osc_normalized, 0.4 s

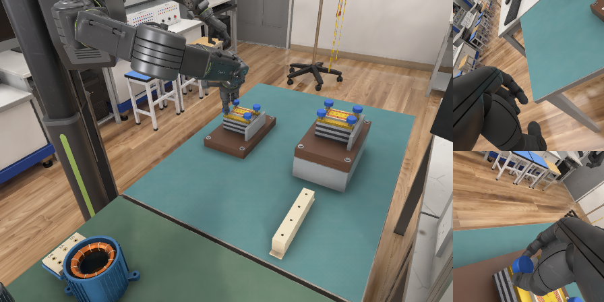R 435 -133 108, -1 0 -100, 0 100 0, 11, tips 13 23 105, 15 56 105, 5 38 59, -8 34 53, -17 33 48. L 453 289 181, 0 0 -100, -93 38 0, 16, tips 14 -20 90, 14 -59 92, 5 -36 62, -8 -34 55, -18 -33 50. Base. Camera 354 -1074 617, 7 81 -58, 99 -11 -3

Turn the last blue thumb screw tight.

[0.000, 0.000, 0.000, 0.000, 0.000, 0.000, 0.60, -0.051, -0.021, 0.002, 0.048, 0.026, 0.001, 0.000, 0.000, 0.000, 0.000, 0.000, 0.000, 0.000, 0.000, 0.000, 0.000, 0.000, 0.000, 0.000, 0.000, 0.000, 0.62, 0.000, 0.000, 0.000, 0.000, 0.000, 0.000, 0.000, 0.000, 0.000, 0.000, 0.000, 0.000, 0.000, 0.000, 0.000, 0.000, 0.000, 0.000]
